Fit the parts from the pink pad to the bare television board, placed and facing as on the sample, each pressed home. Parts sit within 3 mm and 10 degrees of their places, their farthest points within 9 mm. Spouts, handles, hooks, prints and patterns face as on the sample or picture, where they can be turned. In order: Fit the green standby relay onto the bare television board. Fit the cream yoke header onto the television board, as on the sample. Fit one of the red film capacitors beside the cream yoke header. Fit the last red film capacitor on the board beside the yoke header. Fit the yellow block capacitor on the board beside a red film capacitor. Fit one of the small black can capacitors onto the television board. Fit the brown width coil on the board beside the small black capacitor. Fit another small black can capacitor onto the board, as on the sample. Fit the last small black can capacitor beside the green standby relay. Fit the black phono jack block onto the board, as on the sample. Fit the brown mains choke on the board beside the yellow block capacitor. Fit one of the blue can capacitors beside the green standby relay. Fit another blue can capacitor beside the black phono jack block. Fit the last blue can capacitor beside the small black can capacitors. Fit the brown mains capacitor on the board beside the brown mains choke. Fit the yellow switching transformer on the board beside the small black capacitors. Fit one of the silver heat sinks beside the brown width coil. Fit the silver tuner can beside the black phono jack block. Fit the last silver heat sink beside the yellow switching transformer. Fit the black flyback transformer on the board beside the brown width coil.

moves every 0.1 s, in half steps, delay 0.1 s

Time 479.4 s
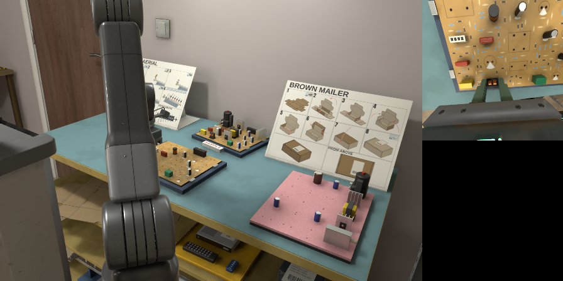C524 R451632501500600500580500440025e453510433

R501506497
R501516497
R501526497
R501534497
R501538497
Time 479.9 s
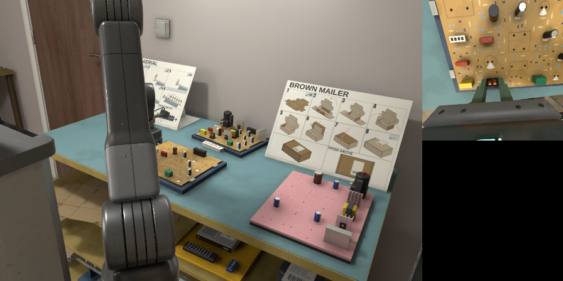C524 R451632501500600501580501440025e453510434

hold
R501528497
R501520497
R501518497
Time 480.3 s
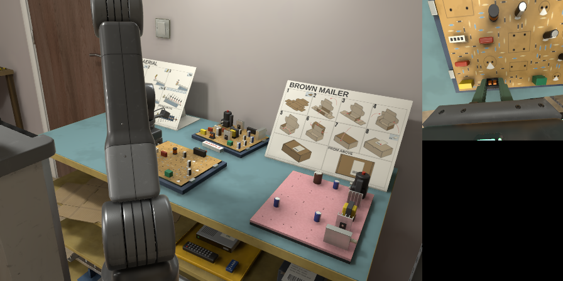C524 R451632501500600500580500440025e453510434

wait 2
R501508497
R501500497
R501498497
hold
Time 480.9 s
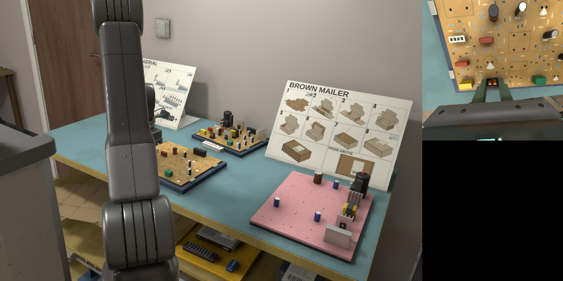C524 R451632501500600500580500440025e453510433

hold
R501496497500500500511
hold
hold
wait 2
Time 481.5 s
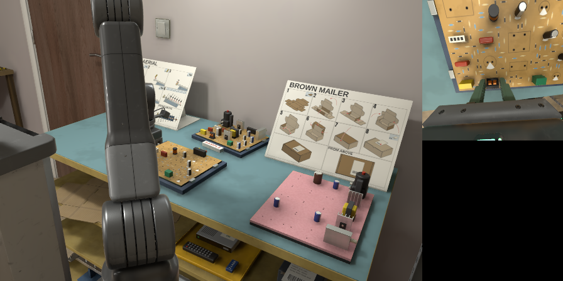C524 R451632501500600500580500440036e453510433

hold
R499494498
R499480498
R502456499
